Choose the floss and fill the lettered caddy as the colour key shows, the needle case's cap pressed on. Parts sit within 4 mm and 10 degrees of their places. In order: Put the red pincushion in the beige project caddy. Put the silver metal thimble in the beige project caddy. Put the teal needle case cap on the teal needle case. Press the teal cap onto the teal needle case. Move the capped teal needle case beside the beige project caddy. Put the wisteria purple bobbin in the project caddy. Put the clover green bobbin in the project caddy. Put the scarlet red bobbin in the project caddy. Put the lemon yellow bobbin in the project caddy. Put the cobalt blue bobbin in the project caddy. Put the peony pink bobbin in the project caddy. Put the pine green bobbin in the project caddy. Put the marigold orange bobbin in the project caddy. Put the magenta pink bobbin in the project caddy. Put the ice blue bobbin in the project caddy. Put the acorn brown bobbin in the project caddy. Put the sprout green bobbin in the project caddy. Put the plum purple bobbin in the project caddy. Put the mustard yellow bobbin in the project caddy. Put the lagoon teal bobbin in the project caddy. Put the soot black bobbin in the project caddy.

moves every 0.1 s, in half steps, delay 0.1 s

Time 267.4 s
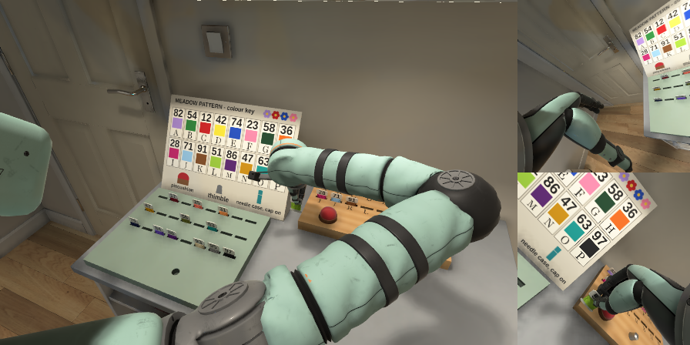C537 R515628400500600500541500591000t512536604i519545605m505544605e553568325 L382571363500600500536500407080t513510603i518411604m503410605e325528305

R609496518
R607496520
R605496523
R598498525
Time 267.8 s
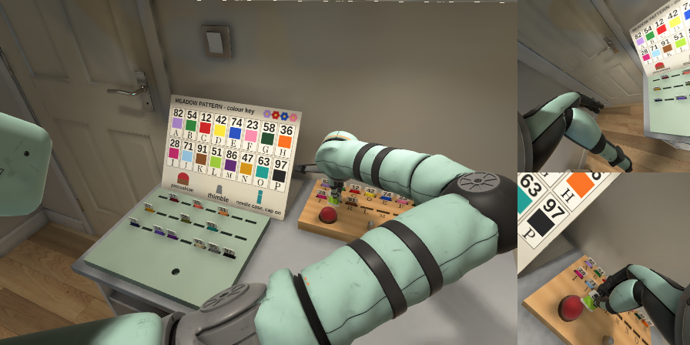C537 R543628406500600499541501591000t512536604i519545605m505544605e555563316 L382571363500600500536500407080t513510603i518411604m503410605e325528305

R588500526
R573502523
R555506518
R535508513
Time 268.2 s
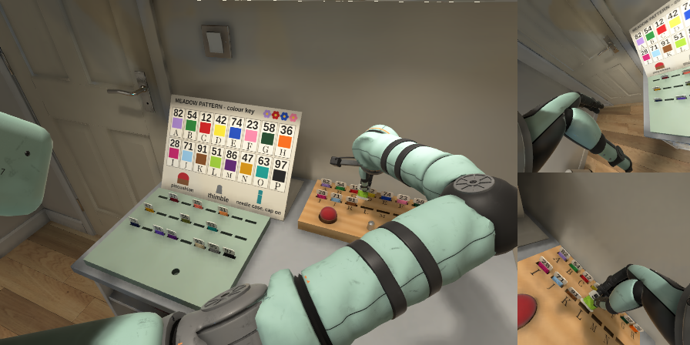C537 R560629411500600499542501591000t512536604i519545605m505544605e555565318 L382571363500600500536500407080t513510603i518411604m503410605e325528305

R518510505
R506506500
hold
hold
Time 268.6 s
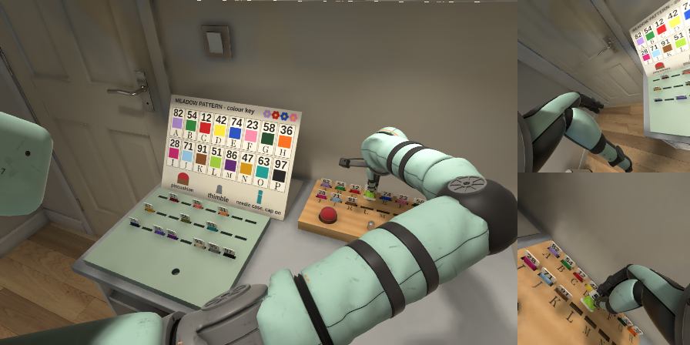C537 R562631412500600500542500591000t512536604i519545605m505544605e555566319 L382571363500600500536500407080t513510603i518411604m503410605e325528305

hold
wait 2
R494496498t500516493
hold
hold
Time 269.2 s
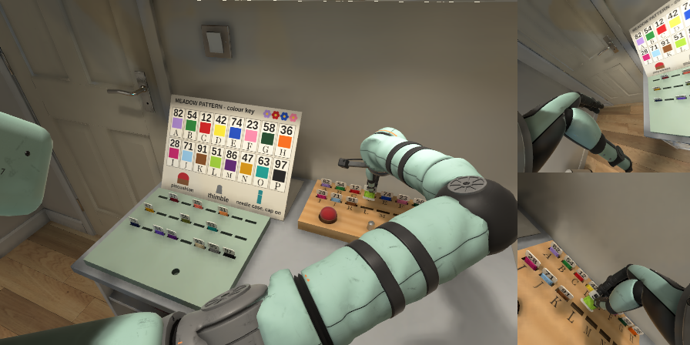C537 R562631412500600500542500591000t512536604i519545605m505544605e555567319 L382571363499600500536500407080t513510603i518411604m503410605e325528305

hold
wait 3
R498504494506494498500
R499514492512490497500
R501520492514490497500
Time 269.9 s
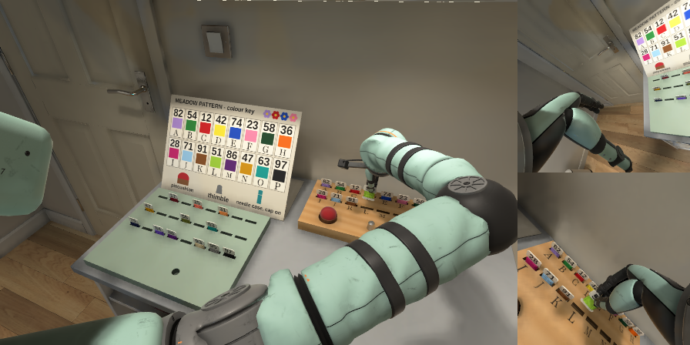C537 R562632412500600501540498592000t512536604i519545605m505544605e555566318 L382571363500600500536500407080t513510603i518411604m503410605e325528305

R500522494512490499500
R498520496
R496518496502498500500
R498516496
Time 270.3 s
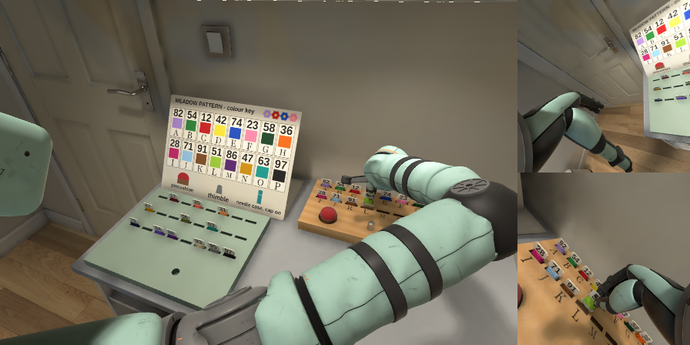C537 R562637411501600509534491594000t512536604i519545605m505544605e556566317 L382571363499600500536500407080t513510603i518411604m503410605e325528305

R498512498
R498508498
R498508498
R498506498
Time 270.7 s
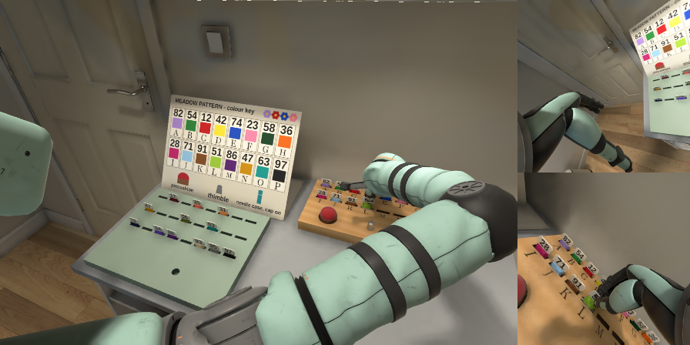C537 R562641411501600510534491594000t512536604i519545605m505544605e556568318 L382571363499600500536500407080t513510603i518411604m503410605e325528305

R498504498
hold
hold
hold
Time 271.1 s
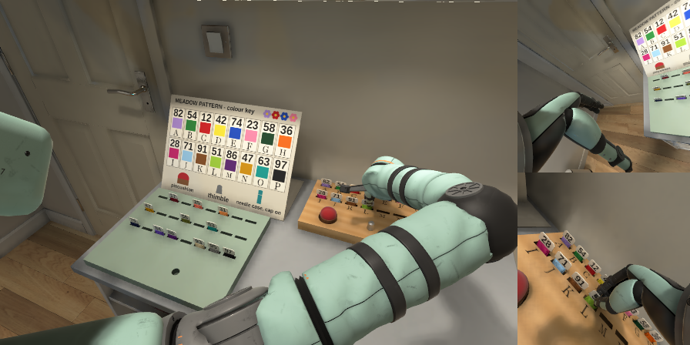C537 R562643411501600510534491594000t512536604i519545605m505544605e556568318 L382571363499600500536500407080t513510603i518411604m503410605e325528305

R498498498t500508497i500496498m500495498
Rt499500500i500499500m500499500
Rt500499500i500501500m500501500
Rt500499500i500502500m500502500
R500494498t500499500i500503500m500502500
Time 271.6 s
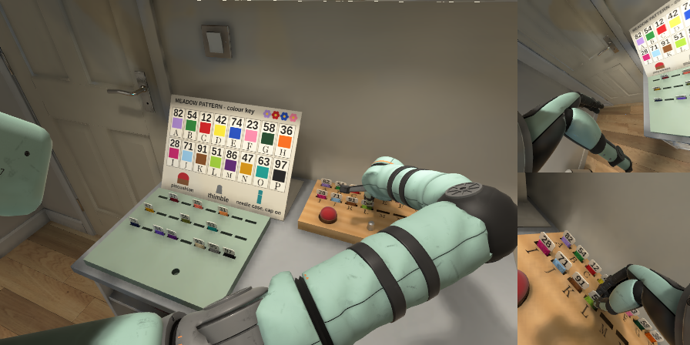C537 R562643411501600510534491594000t512534605i519546605m505545606e556569318 L382571363500600500536500407080t513510603i518411604m503410605e325528305

R500492498t500498500i500503500m500503500
R498480498t500493500i500506500m500506500
R494470496t501493500i500504500
R477466490m500504500
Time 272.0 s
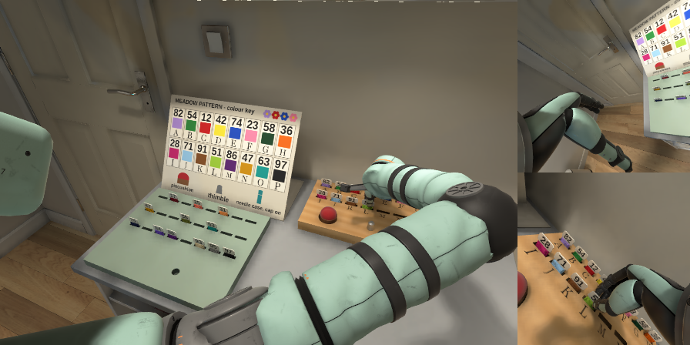C537 R562641411501600510534490594008t512530605i519551605m505550605e556567317 L382571363499600500536500407080t513510603i518411604m503410605e325528305

R453466483i501501500
R426476475
R408486471498500500500
R398494471
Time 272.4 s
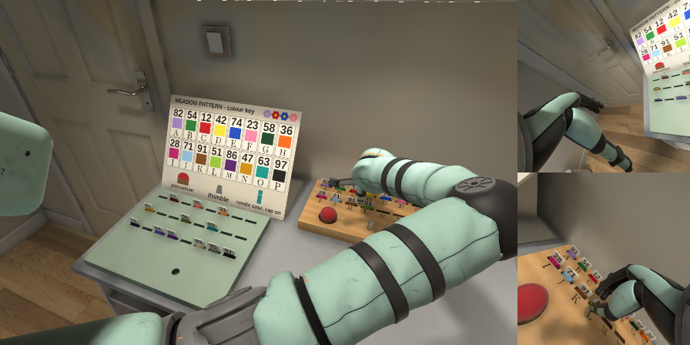C537 R552636408502599510534490594013t512526605i520552605m505552605e556563315 L382571363499600500536500407080t513510603i518411604m503410605e325528305

R392496470498502502500
R392498472496502502500
R392498474496502502500
R389496476e491528545
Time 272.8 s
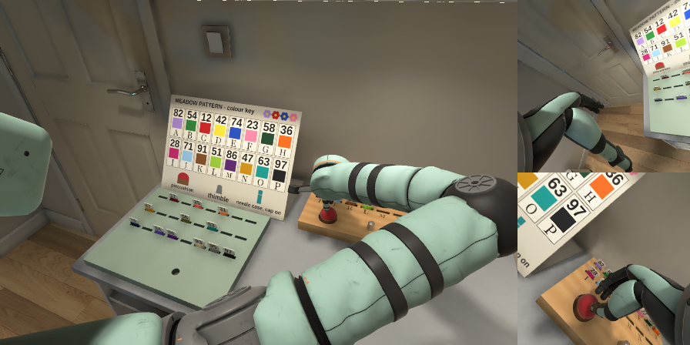C537 R529635402501600508535492593014t513526605i520553605m505552605e555565317 L382571363499600500536500407080t513510603i518411604m503410605e325528305

R389496478496502500500e486538557
R389496480496502500500e479546565
R391500480496502502500
R391496484
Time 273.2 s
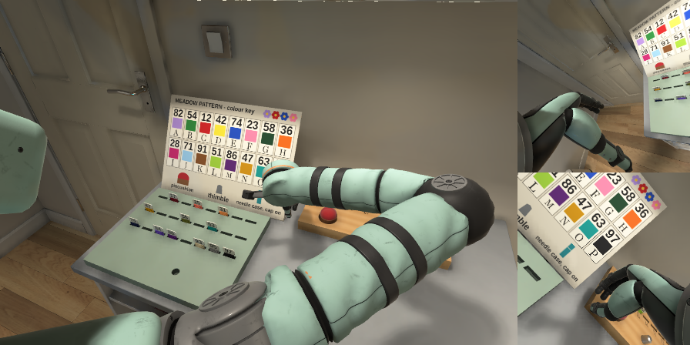C537 R505635398501600506537494593014t513526605i520553605m505552605e553572328 L382571363499600500536500407080t513510603i518411604m503410605e325527305

R391496486496502500500
R389496488
R388498490498502500500
R390498490498502500500
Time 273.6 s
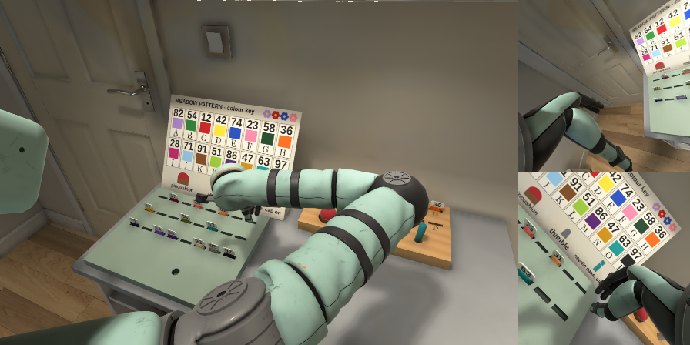C537 R481635395501600503538497592014t513526605i520553605m505552605e541582345 L382571363499600500536500407080t513510603i518411604m503410605e325527305

R390496492496502500500
R390496496
R392498496498502502500
R398500497
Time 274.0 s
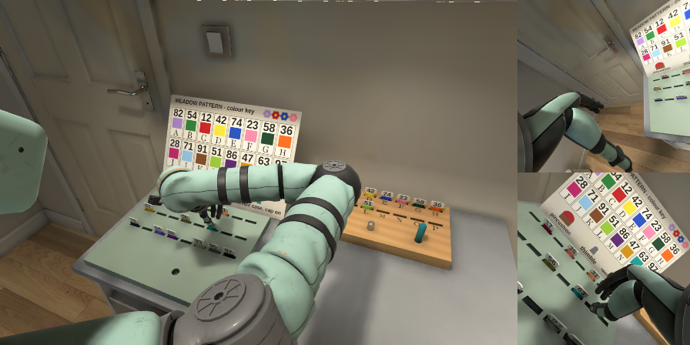C537 R454636395501600501540499592014t513526605i520553605m505552605e515586363 L382571363499600500536500407080t513510603i518411604m503410605e325527304

R406502499
R424508499
R444514500500500502500
R466518500
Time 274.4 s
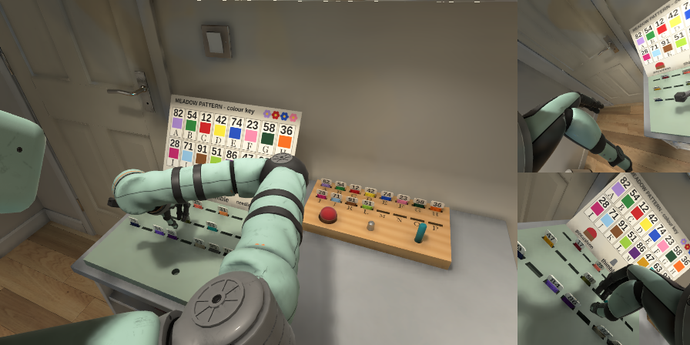C537 R436637395501600500540499591014t513526605i520553605m505552605e501587368 L382571363500600500536500407080t513510603i518411604m503410605e325527304

R484516499
R496508498
hold
R502498498500500500500
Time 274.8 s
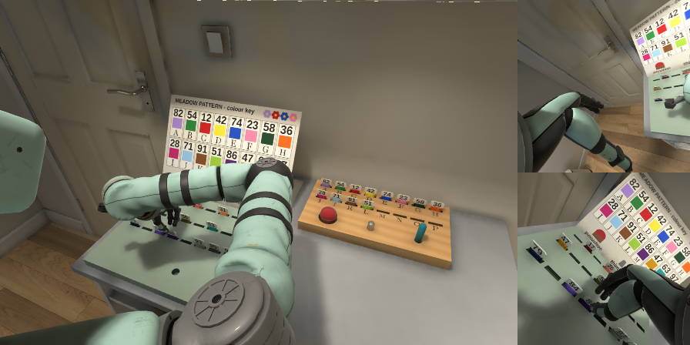C537 R431641395500600500541500591014t513526605i520553605m505552605e496590369 L382571363500600500536500407080t513510603i518411604m503410605e325527304

hold
hold
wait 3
R504496498
hold
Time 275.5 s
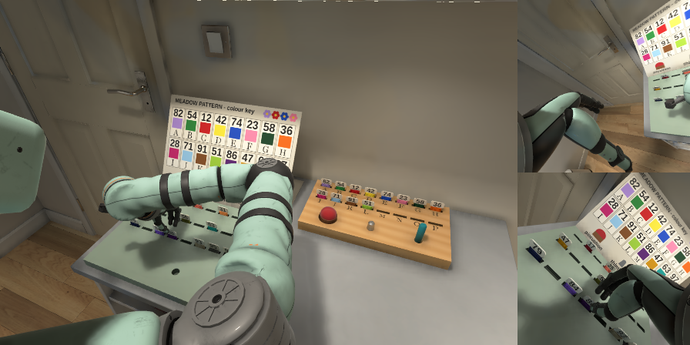C537 R432641395500600500541500591014t513526605i520553605m505552605e496590369 L382571363500600500536500407080t513510603i518411604m503410605e325527304

hold
hold
R500508496
R498516496t500503500i500498500m500497500
R500516498t500506500i500496500m500495500
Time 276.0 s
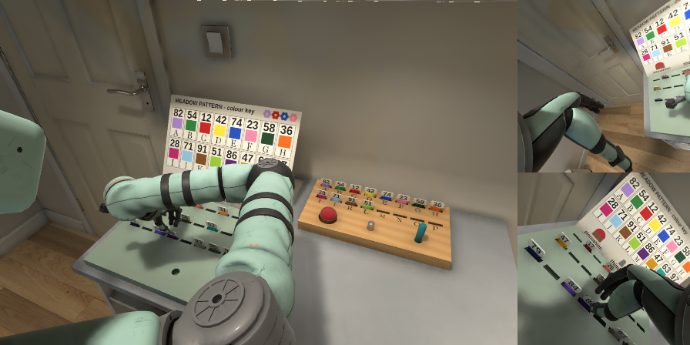C537 R432642395500600500541500591014t513526605i520553605m505552605e496590368 L382571363500600500536500407080t513510603i518411604m503410605e325527304

R500512498i500496500m500495500
R500508496t500505500i500495500m500494500
Rt500505500i500495500m500494500
R500498498t500505500i500495500m500495500
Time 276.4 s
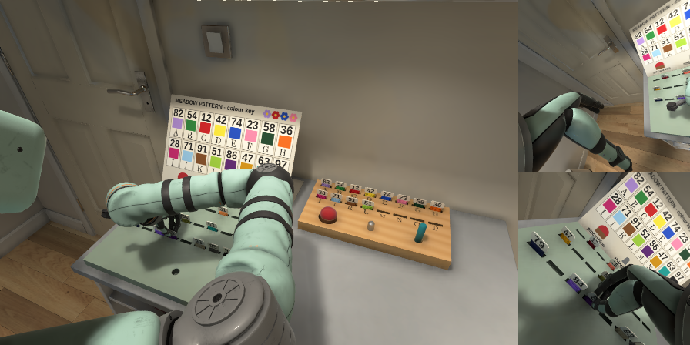C537 R432645395500600500541500591003t513532605i520548605m505547606e496593368 L382571363500600500536500407080t513510603i518411604m503410605e325527304

Rt500503500i500495500m500498500
Rt501507498i499498499m499496498
R502496498t502514494i498495497m499493496
R502486498t502520491i497493496m499490494
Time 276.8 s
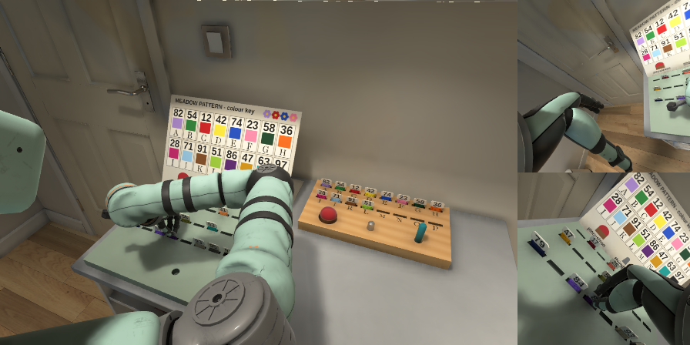C537 R432645395500600500541500591000t513533605i521544606m505544606e496593368 L382571363500600500536500407080t513510603i518411604m503410605e325527304

R500472498
R500452498i498491497m499490495
R504438496
R522438498
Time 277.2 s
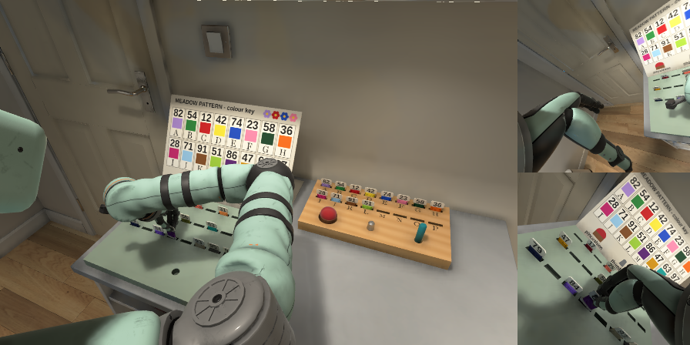C537 R432638395500600500541500591000t513536604i519545605m506543606e497586369 L382571363500600500536500407080t513510603i518411604m503410605e325527304

R544446499
R572462499e569486485
R596478501e588500474
R608488502e599504463
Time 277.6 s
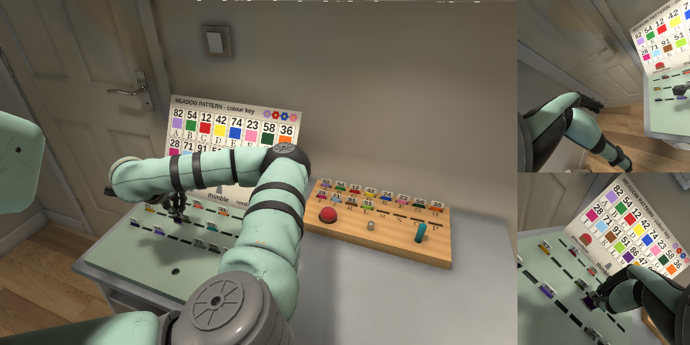C537 R441629395500600500540500591000t513536604i520545606m505543606e506581367 L382571363500600500536500407080t513510603i518411604m503410605e325527304

R610494502e598506453
R608498502
R606498504
R606498506
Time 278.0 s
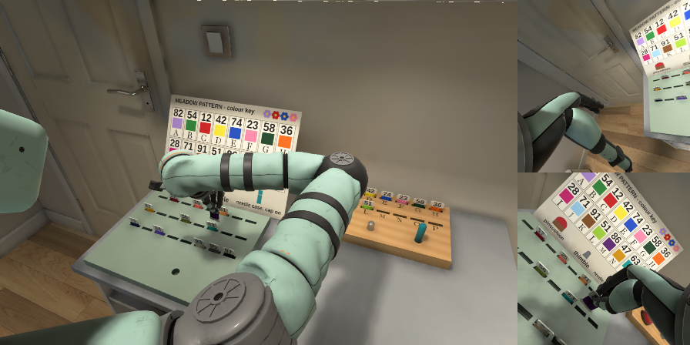C537 R468628396500600500540500591000t513536604i520545606m505543606e533581353 L382571363500600500536500407080t513510603i518411604m503410605e325527304

R606498506
R606496506
R606496508
R604496507500502500500
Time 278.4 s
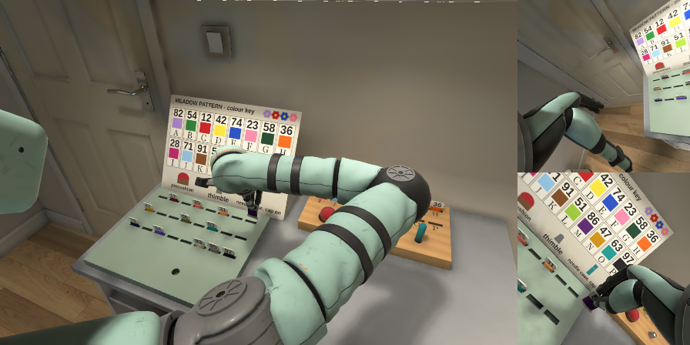C537 R491628397500600500540500591000t513536604i520545606m505543606e548576336 L382571363500600500536500407080t513510603i518411604m503410605e325527304

R604496507
R606496510
R606496510
R606496510
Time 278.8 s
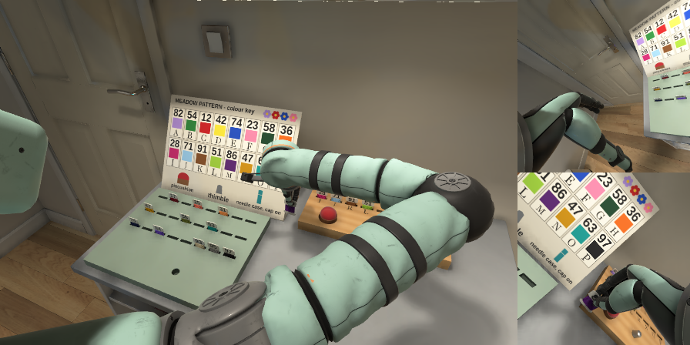C537 R515628399500600500541501591000t513536604i520545606m505543606e554566321 L382571363500600500536500407080t513510603i518411604m503410605e325527305

R603496511
R603496511
R603496511
R603496513t500518492i498491496m499490494
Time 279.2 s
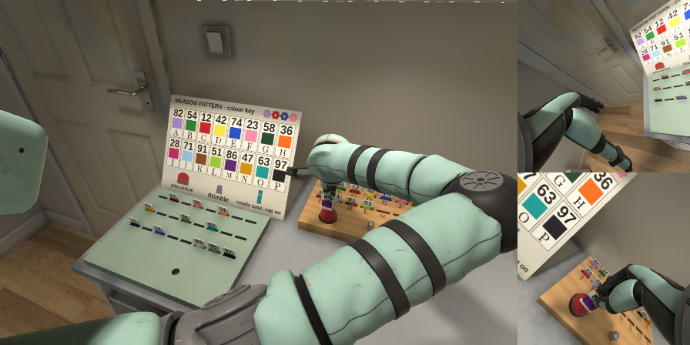C537 R538628402499600499541501591000t513536604i520545606m505543606e555560314 L382571363500600500536500407080t513510603i518411604m503410605e325527305

R603496515
R597498513
R587498512
R570502509
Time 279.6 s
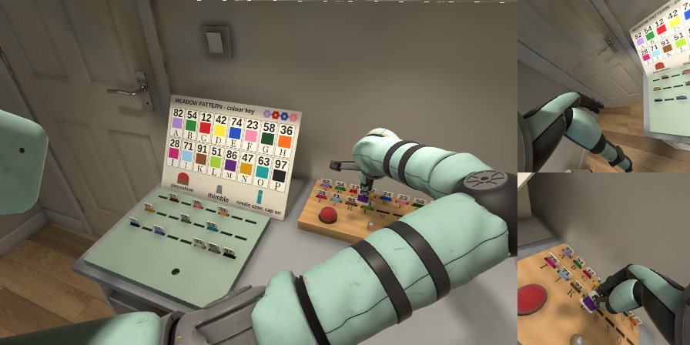C537 R558628405499600499541501591000t512536604i519545605m504543606e555560313 L382571363500600500536500407080t513510603i518411604m503410605e325527305

R554506508
R536508505
R518510501
R506504498
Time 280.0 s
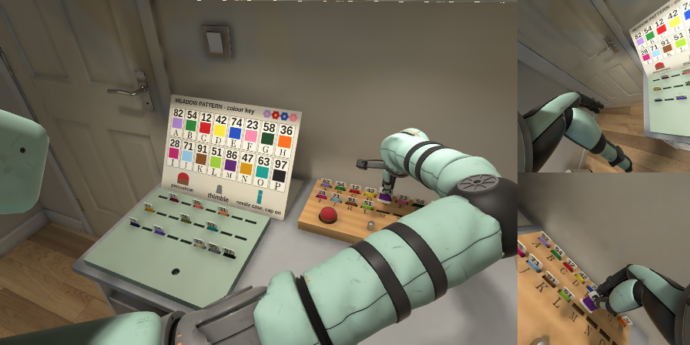C537 R571630408499600500541501591000t512536604i519545605m504543606e556564316 L382571363499600500536500407080t513510603i518411604m503410605e325527304

hold
hold
hold
R498498498
hold
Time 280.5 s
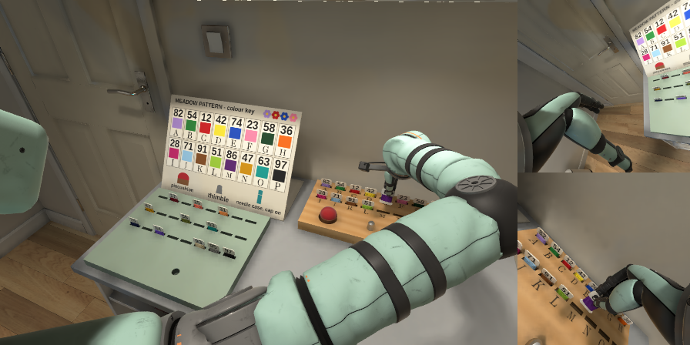C537 R572631408500600500541500591000t512536604i519545605m504543606e556564316 L382571363500600500536500407080t513510603i518411604m503410605e325527304

hold
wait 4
R496494498
hold
hold
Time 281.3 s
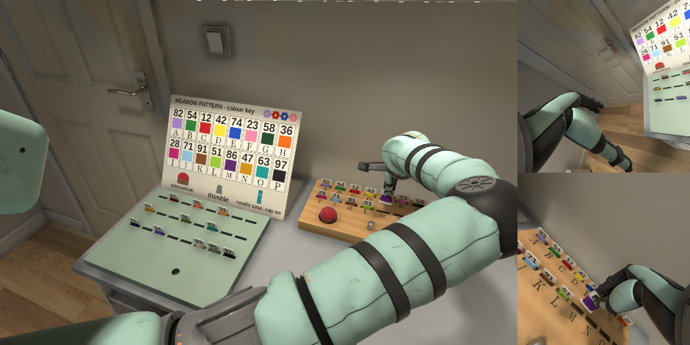C537 R571631408500600500541500591000t512536604i519545605m504543606e556564316 L382571363499600500536500407080t513510603i518411604m503410605e325527304

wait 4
R498506496508494497500
R498516494517490493500
R499520492517488493500
R497520492514488495500t500517493
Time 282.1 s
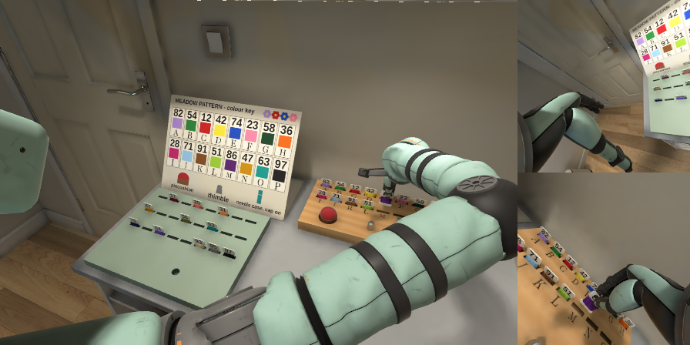C537 R571633408502600506538494592000t512536604i519545605m504543606e556563314 L382571363499600500536500407080t513510603i518411604m503410605e325527305

R496520494
R496518496504498500500
R498514498
R498512498
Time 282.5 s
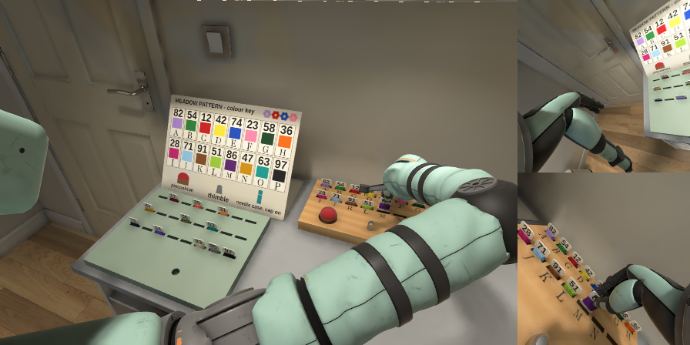C537 R571638407504599513532487594000t512535604i519544605m504543605e556563314 L382571363499600500536500407080t513510603i518411604m503410605e325527305

R498510498
R498508498
R498506498
R498504498
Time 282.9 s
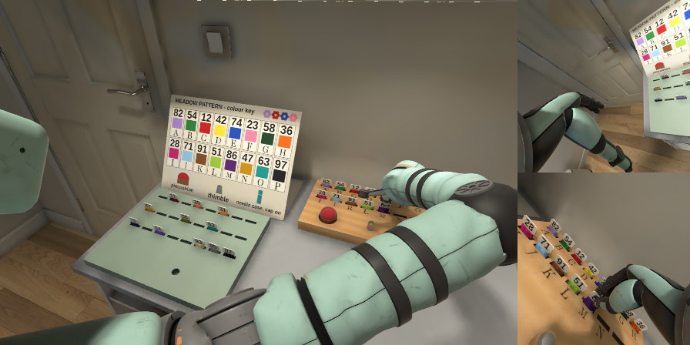C537 R571641407504599513532487594000t512535604i519544605m504543605e556565315 L382571363499600500536500407080t513510603i518411604m503410605e325527305

hold
hold
hold
R498498496t500509496i499496498m500495497
Rt500501500i500499500m500499500
